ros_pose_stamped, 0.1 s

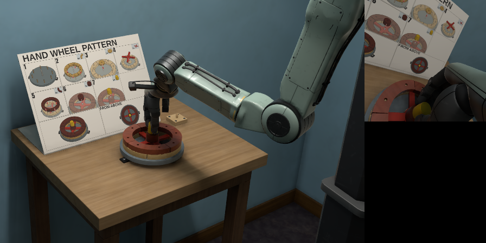R 587 146 94, 0 1 -100, 94 -35 0, 18, tips 19 36 148, 31 73 150, 8 73 150, -13 52 68. Base. Camera -701 858 854, 75 -48 -45, -51 -86 6
pose: {position: {x: 0.5872, y: 0.1460, z: 0.0942}, orientation: {x: -0.821, y: -0.571, z: -0.003, w: 0.002}}
gripper: {position: 0.0179}
thumb: {thumb_x: 0.0190, thumb_y: 0.0358, thumb_z: 0.1483}
index: {index_x: 0.0308, index_y: 0.0730, index_z: 0.1498}
middle: {middle_x: 0.0078, middle_y: 0.0726, middle_z: 0.1498}
ring: {ring_x: -0.0133, ring_y: 0.0519, ring_z: 0.0678}
base: {forward: 0.0000, left: 0.0000, turn_left: 0.000}

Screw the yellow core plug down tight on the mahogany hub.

pose: {position: {x: 0.5872, y: 0.1459, z: 0.0942}, orientation: {x: -0.895, y: -0.447, z: 0.001, w: 0.001}}
gripper: {position: 0.0029}
thumb: {thumb_x: 0.0234, thumb_y: 0.0653, thumb_z: 0.1373}
index: {index_x: 0.0284, index_y: 0.0577, index_z: 0.1442}
middle: {middle_x: 0.0068, middle_y: 0.0569, middle_z: 0.1427}
ring: {ring_x: -0.0133, ring_y: 0.0520, ring_z: 0.0678}
base: {forward: 0.0002, left: 0.0000, turn_left: 0.000}
